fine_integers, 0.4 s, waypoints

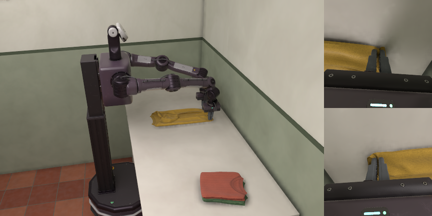R 658 -76 17, 0 14 -99, -100 0 0, 3. L 658 69 17, 0 -14 -99, 100 -1 0, 6. Base. Camera 66 -1735 1087, 13 86 -49, 99 -17 -2
65799,-7556,1696,-21501,21502,1460,333,65757,6942,1677,21568,21452,-1507,551,0,0,0

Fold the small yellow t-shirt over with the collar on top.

65739,-7527,1419,-21509,21515,1490,0,65729,6916,1363,21483,21547,-1520,0,1,-3,4
